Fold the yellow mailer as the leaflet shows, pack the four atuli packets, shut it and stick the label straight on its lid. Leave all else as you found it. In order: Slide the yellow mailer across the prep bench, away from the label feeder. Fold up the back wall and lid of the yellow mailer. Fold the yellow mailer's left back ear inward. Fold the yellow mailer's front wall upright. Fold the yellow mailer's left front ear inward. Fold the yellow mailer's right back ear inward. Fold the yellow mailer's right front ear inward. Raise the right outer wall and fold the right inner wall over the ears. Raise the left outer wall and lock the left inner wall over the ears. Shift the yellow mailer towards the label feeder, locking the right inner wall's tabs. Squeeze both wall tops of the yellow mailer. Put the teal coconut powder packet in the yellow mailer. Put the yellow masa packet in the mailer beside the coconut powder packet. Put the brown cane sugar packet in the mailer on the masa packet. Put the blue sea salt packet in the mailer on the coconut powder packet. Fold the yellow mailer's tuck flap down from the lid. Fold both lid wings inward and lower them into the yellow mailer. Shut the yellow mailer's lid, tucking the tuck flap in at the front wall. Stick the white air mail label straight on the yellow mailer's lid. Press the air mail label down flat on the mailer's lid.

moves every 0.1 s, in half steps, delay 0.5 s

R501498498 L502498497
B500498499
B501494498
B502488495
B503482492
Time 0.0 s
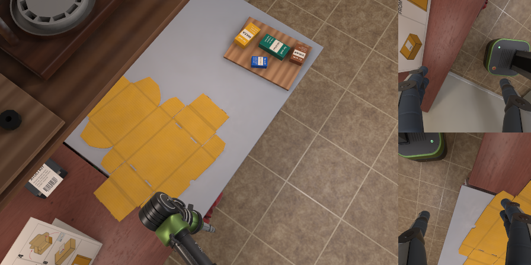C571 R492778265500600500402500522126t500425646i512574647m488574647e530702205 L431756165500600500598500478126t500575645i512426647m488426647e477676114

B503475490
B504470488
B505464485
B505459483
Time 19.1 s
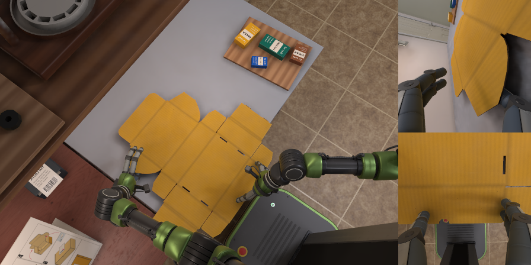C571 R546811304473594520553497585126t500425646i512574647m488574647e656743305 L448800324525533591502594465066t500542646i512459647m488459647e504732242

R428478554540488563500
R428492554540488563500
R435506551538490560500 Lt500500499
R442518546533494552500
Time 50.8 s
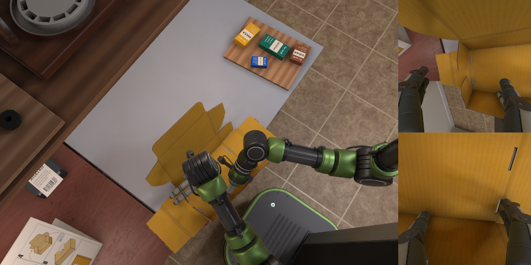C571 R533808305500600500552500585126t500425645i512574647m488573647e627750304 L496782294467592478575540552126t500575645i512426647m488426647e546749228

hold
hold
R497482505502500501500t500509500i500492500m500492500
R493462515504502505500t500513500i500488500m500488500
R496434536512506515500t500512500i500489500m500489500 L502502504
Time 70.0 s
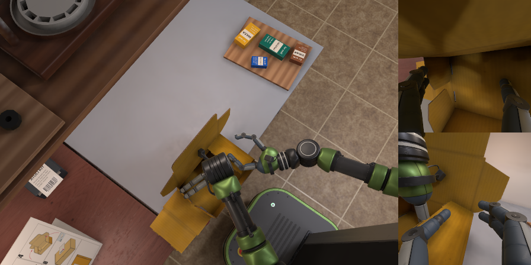C571 R532785328410503544542477588051t500465646i512533647m488533647e658740288 L502800302457589483569544558126t500575646i512426647m488426647e550750224

R475516513488504490500t500500499
R477518509486498481500t500501499
R485524502481496474500 Li500502500m500509504
R489530498480496468500t500501500i500498500m500498500 Lt500492504
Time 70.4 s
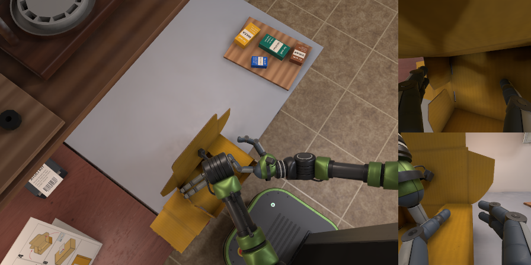C571 R532790329417500556556498583051t500465646i512533647m488533647e657742297 L502801302457589483569544558126t500575645i512426647m488426647e550750224

R494530498480496468500
R497528498482498469500t500504500i500495499m500496499
R499526497484500473500t500508499i500493499m500493499
R503522499488504478500t500511498i500491498m500492498
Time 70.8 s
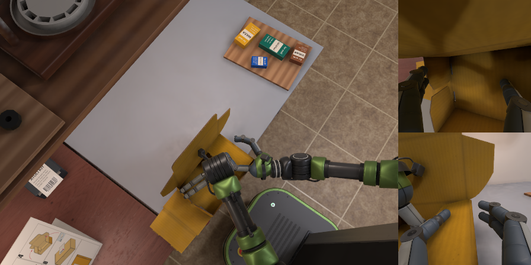C571 R529794330418512556556500583050t500466645i512533647m488533647e656742297 L502801302457589483568544558126t500575645i512426647m488426646e550750224

R503516502491506485500m500493499
R504510505496508491500t500510498i500493499m500492499 Li500501501m500510503
R502506504i500493499
R502504501501502498500 Lt500491503
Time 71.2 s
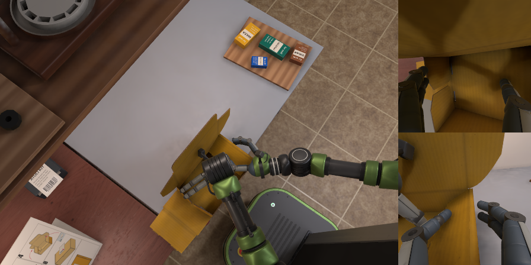C571 R529799330421533552555501583040t500471645i512528646m488528646e656742295 L502800302457589483569544558126t500575646i512427646m488426647e550750224

Rt500505500i500496500m500497500
Rt500502500i500498500m500499500 Li500501500m500509502
R498502499t500501501i500499501m500500501
Rt500500501i500500501m500501500
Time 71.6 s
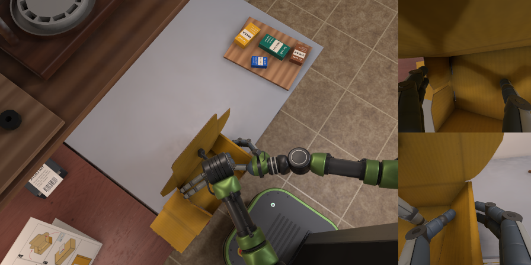C571 R530800331426539554559500581029t500476644i512523645m488522645e657741296 L502800302457589483569544558126t500575646i512426647m488426647e550750224

Rt500499500i500501500m500502500 Lm500509503
Ri500501500m500501500 Lt500491504
R496502500499498497500
R494502501493500489500t500501500i500499500m500499500
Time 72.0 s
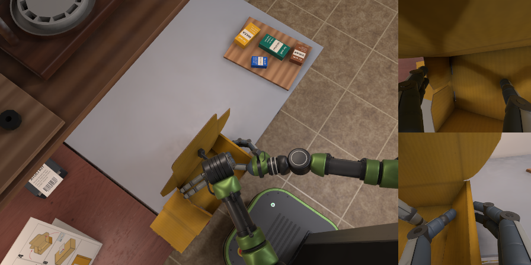C571 R530801331426540554559500580028t500476645i512522646m488521646e657741296 L502801302457589483569544558126t500575645i512426647m488426646e550750224

R492502505485502479500t500500501i500500501 Li500500501
R487506509479502473500i500500501 Lm500508504
R480514516475502465500i500501500 Lt500491503
R476522523472502461500t500501500i500500499
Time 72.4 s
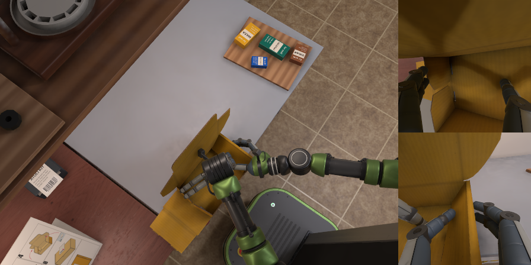C571 R530801331426540554559500580031t500475645i512523646m488523646e657741296 L502800302457589483569544558126t500575646i512426646m488427646e550750224

R474526526474502462500
R475528524477502469500t500502499 Li500502500
R476526523481502474500 Lm500510503
R476526523483502475500t500502499
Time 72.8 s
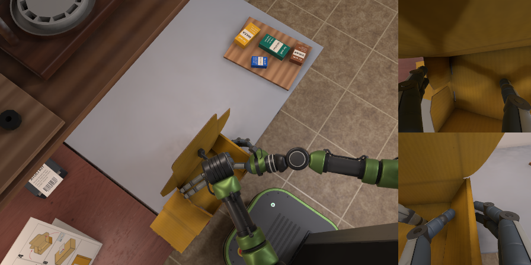C571 R529801331432554550560501580032t500474646i512523647m488522646e655742295 L502800302457589483569544558126t500575646i512425647m488426647e550750224

R474524522483500475500
R478522519485500479500t500502500
R485516512490500486500m500501501
R491514506
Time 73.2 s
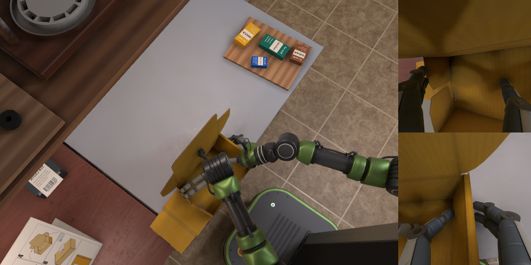C571 R526806335444572542561501580031t500474645i512523646m488522646e645746295 L502801302457589483569544558126t500575645i512426647m488425647e550750224

Rm500504503
Rm500505503
Rt500503500m500506504
Rt500501500i500498501m500504504
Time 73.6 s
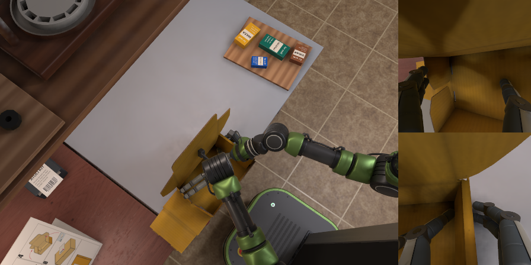C571 R523808338454581536561500579030t500474645i512523646m488519644e637748298 L502800302457589483569544558126t500575645i512426647m488426647e550750224

R496510502t500499500i500496500m500501503
R497508505t500499500m500500503
R498506506i500495500
R498504506i500496500m500500502
R498502506i500496500m500499502
Rt500501500i500495500m500499502
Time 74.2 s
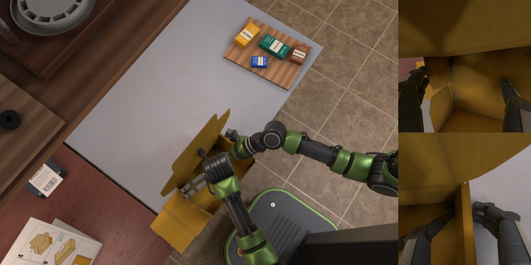C571 R523808338455582535561500579029t500475645i512522646m488519644e636748298 L502800302457589483568544558126t500575645i512426647m488426647e550750224

Rt500501500i500495500
Rm500499502
Ri500495500m500498501
Ri500495500m500498501
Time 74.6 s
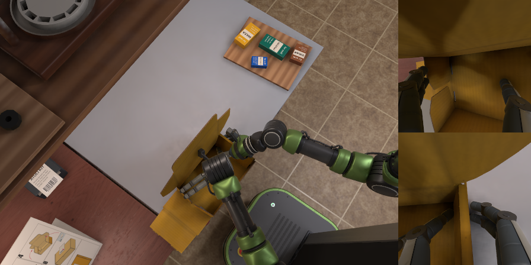C571 R523808339455582535561500579027t500472646i512517646m488515645e636748298 L502800302457589483569544558126t500575645i512426647m488426647e550750224

Ri500495500m500497501
Ri500499500m500497501
Rt500509498i500494498m500496499
Rt500519494i500488494m500491496 Lm500509503
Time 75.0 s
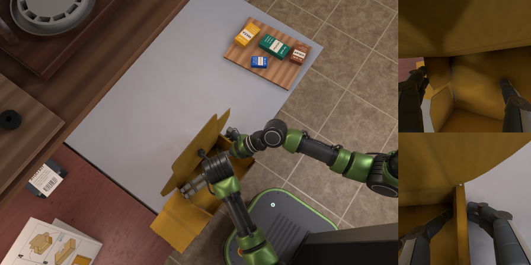C571 R523808339455582535561500579024t500471646i512513646m488513646e636748298 L502800302457589483569544558126t500575645i512426647m488426647e550750224

Rt500525490i500483491m500486493
Rt500518493i500485492m500488494
Rt500512496i500484493m500489496
Rt500504499i500488495m500493498 Li500501501
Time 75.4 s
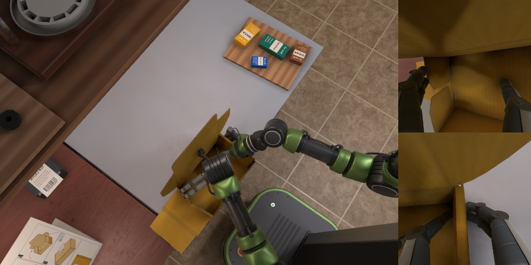C571 R523808339455582535561500579022t500472646i512510647m488511646e636748297 L502800302457589483569544558126t500575645i512426647m488426647e550750224

Rt500510497i500482492m500487495
Rt500513495i500481491m500486494
Rt500515494i500480490m500485493
Ri500480490m500485493 Lt500493503
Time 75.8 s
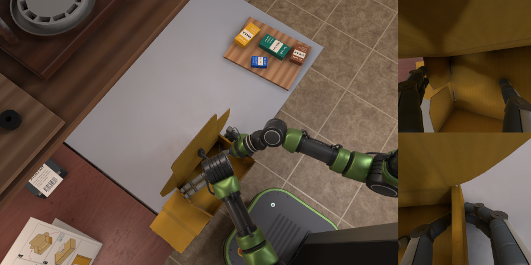C571 R523808340455582535561500579005t500484642i512505645m488506644e636748298 L502801302457589483569544558126t500574646i512426647m488426647e550750224

hold
Rt500515494
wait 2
R495498492510498506500t500513496i500484492m500488495 Lt500494502i500502500
R495494492520498513500t500509497i500486493m500491496
R494492494529498518500t500506498i500488494m500493497
R494490494530498519500t500504499i500489495m500494498
R494498494527498517500t500503500 Lt500495502
R497510493521498516500t500502500i500488494m500495498
R498526492518498513500i500489494m500496498
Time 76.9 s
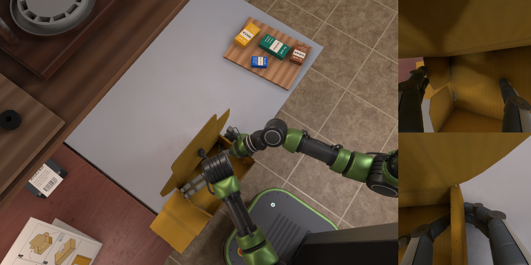C571 R523808340454580537561499579004t500484643i512505646m488505644e637748297 L502800302457589483569544558126t500574646i512426647m488426647e550750224

R501536491516500512500t500505498i500493497m500498499 Lt500496501
R501538491t500504498 Lt500497501
Li500500501
Rt500506498m500497499 Lt500497501m500508503
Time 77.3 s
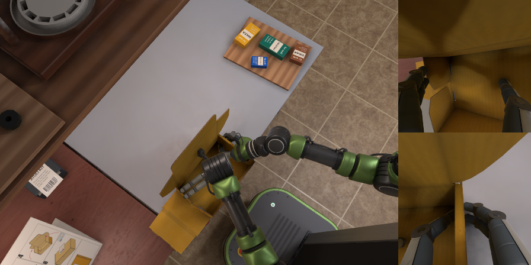C571 R523807340447571547561493579005t500483644i512505646m488505645e641747297 L501800302457589483569544558126t500573646i512426646m488426647e550750224

R498536489513496513500 Lt500497502
R498528489509496513500i500494498m500498500
R495520492503496514500t500506499 Lt500497502i500500499
R494510494499498513500
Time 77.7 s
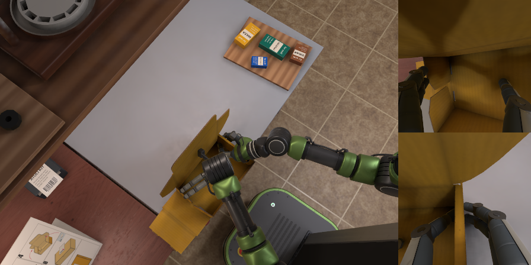C571 R523807340447571547561493579006t500482644i512504646m488504644e640747297 L501800302457588483568545558126t500574646i512427647m488426647e550750224

R494502498496500514500
R494500498 Lt500498501
R494502498501498510500
hold
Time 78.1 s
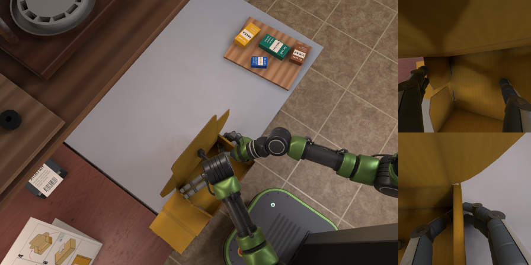C571 R523807340447572545561495579005t500482644i512505646m488504645e640747297 L501800301457589483568544558126t500574646i512426647m488426647e550750224

Lt500498500
Lt500499500
hold
R495502497508498503500
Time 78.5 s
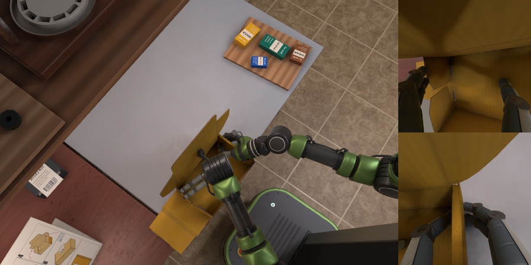C571 R523807340445572543562499579005t500482644i512505646m488505645e640747296 L501800302457589483568544558126t500574646i512426646m488426647e550750224

R493502493516498501500
R492506490521498501500
R492514490519498503500
R495524490517500506500
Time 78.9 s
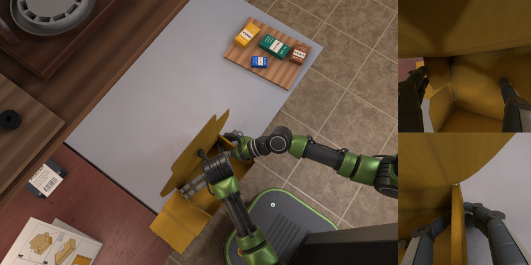C571 R523807340445571543562500579005t500483644i512505646m488505645e641747296 L501800302457589483568544558126t500574646i512426646m488426647e550750224

R495534490 Lt500501500m500508503
R496540491515502510500
Lt500502499
Lt500502499
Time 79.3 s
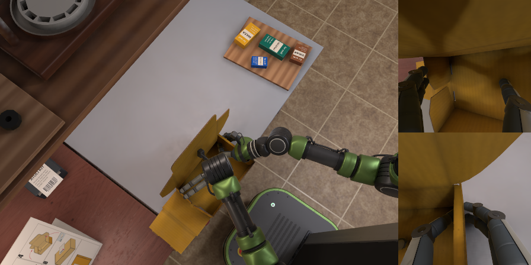C571 R522807340445570546560495580006t500483644i512506647m488505645e641747297 L501800302457589483568545558126t500574646i512426646m488426647e550750224

hold
hold
Rt500505498 Lt500501500m500507503
R494538484 L497518493
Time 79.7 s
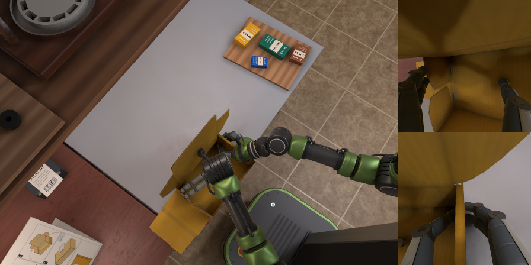C571 R522807340445570546560494580005t500483644i512506647m488505645e640747297 L501800302457588483568545558126t500574646i512426646m488427647e550750224

R492532486512498510500 L498500492
R492524486510498514500 L502478489m500507502
R493518489509498515500 L513444482
R494510491508500517500 L527412479m500503500
L550400470m500495498
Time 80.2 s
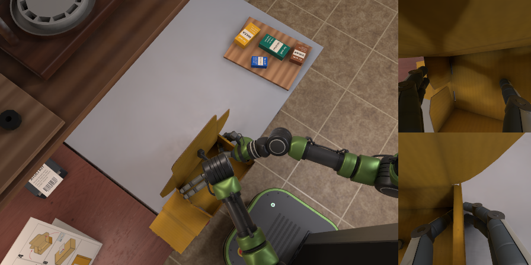C571 R523807340446570547561494579006t500482644i512504646m488504645e640747297 L501800301456588483568545558126t500575646i512426646m488426647e550750224

R494508494 L572402465t500499500m500493498
L592420463m500494498
R494510494 L603442464
L606476468
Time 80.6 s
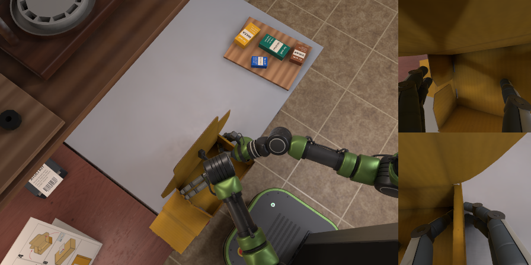C571 R522807340445570545560496580006t500482644i512505647m488505645e641747296 L502796300456588481567547557126t500576645i512426646m488433649e551750222

L598506472
L567538483
L535560494
L505556503
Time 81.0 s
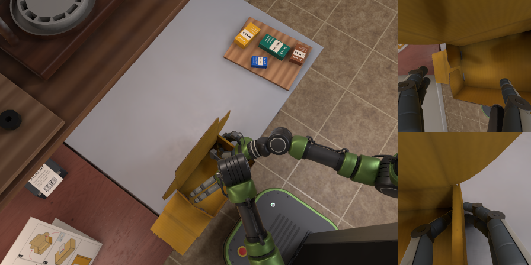C571 R522806340443569545560498580006t500482644i512505647m488505645e641747296 L514780294455587481567547557126t500575646i512426646m488427647e554750217

L486538510
R496516495 L478518517
R496518495512502507500 L475510517
R494522494515502507500 L483504513
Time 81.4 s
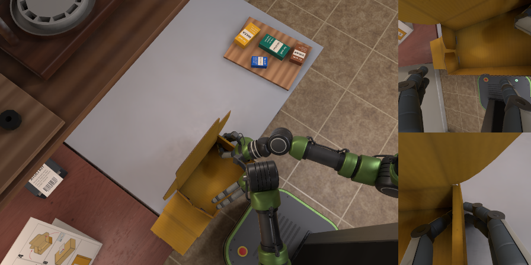C571 R522806340443569545560498580006t500482644i512505647m488505645e641747296 L529781290455587480567548557126t500575646i512426646m488426647e555750210

R495528492516500505500
R495532492517500506500
R496536491
R496536491518502509500 Lt500501500
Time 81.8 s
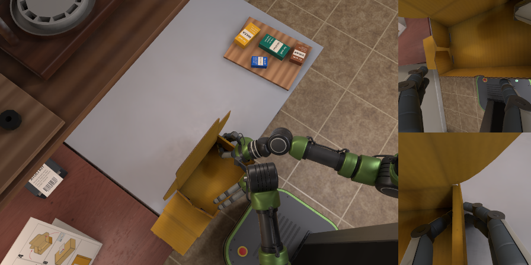C571 R522806340443569545560498580006t500482644i512505647m488505645e641747296 L528787292455587480567548557126t500575646i512426646m488426647e555750211

L494502501
hold
Rt500507498i500494497
Rm500498499
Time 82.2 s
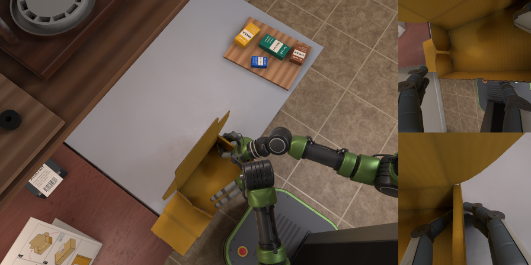C571 R522807340445570545559495580006t500482644i512504646m488504645e640747297 L526787293455587480567547557126t500575646i512426646m488426647e555750212

hold
Lt500499500
R496540488517500511500
R496542488519500515500
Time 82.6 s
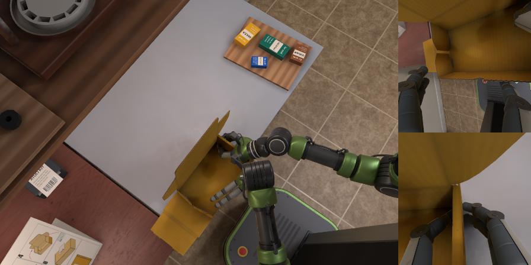C571 R522807340445569546560494580005t500481644i512503646m488503645e641747297 L526787293455587480567547557126t500576645i512426646m488426647e555750212

R496546488519500515500
R497548486519500515500
hold
hold
R495554478
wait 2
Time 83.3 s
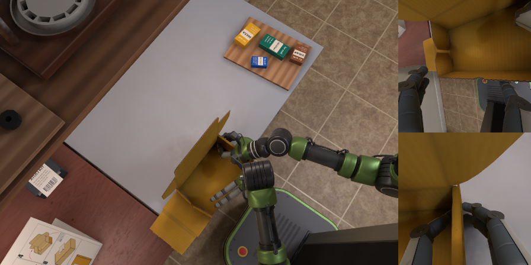C571 R522806341445568549562494578006t500480644i512503646m488503645e641747297 L526787293455587480567547557126t500575645i512426646m488426647e555750212

hold
hold
R495552478 L505490496
R495548478500498512500 L509478489502500501500
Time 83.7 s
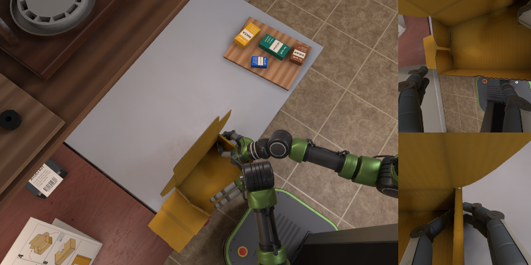C571 R522805342444564552561489579006t500480645i512503646m488502644e641747297 L526787293455587480567547557126t500575645i512426646m488426647e555750212

R495540478498498511500 L506456487506498506500
R493530477495496511500 L490444494512496515500
R492522479493498512500 L460454515523492527500
R492512483497496512500 L434478534533488538500
R490504489502496511500 L415512548540486542500
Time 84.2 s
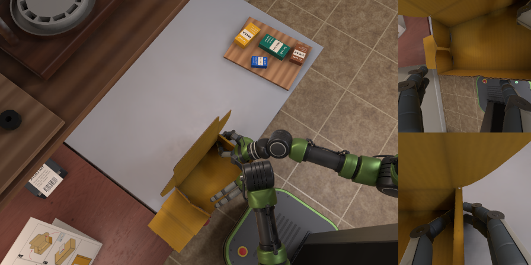C571 R522805342444565552561489579006t500480645i512503646m488502644e641747297 L527787292455587480567547557126t500575645i512426646m488426647e555750211

R493502493497498508500 L411536555540486545500
R494502494497500505500 L409554561540488545500
R495502497495500504500 L417560561539490543500
L437550548531494534500
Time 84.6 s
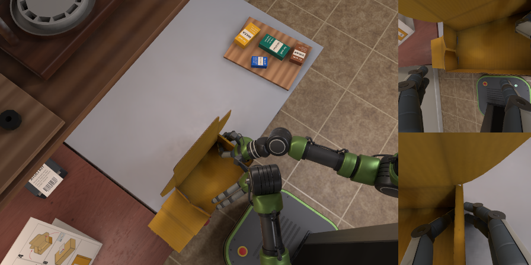C571 R522807340444569546560495580005t500483644i512506647m488505645e641747296 L524779293447584486561548563126t500575645i512426646m488426647e555750208

L462532530519496522500
L481516514
L492508505504500505500
hold
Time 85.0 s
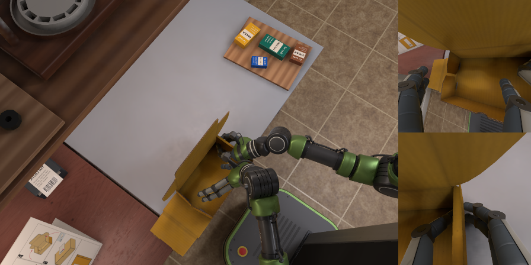C571 R521806339443570543559499581005t500483644i512505646m488505645e640747296 L509784302429571498543545578126t500575645i512426646m488426647e556750205

L500502500
hold
hold
hold
